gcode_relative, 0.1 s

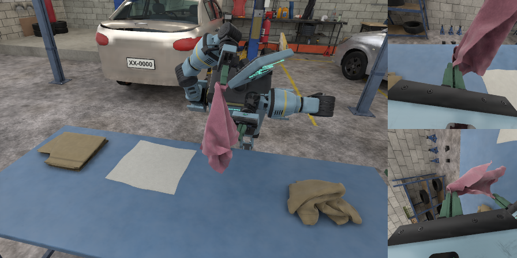R 611 -59 1305, 75 1 -66, -64 -20 -74, 3. L 583 23 1068, 89 -19 -41, -25 -96 -9, 2. Base. Camera 1420 2 1588, -84 -17 -51, -21 98 2

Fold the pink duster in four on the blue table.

T1 G91 G1 X-1.8 Y-4.0 Z-1.4 A-2.1 B0.6 C2.2 S0.0
T2 G91 G1 X-0.8 Y8.2 Z4.8 A2.7 B1.5 C-1.6 S5.3
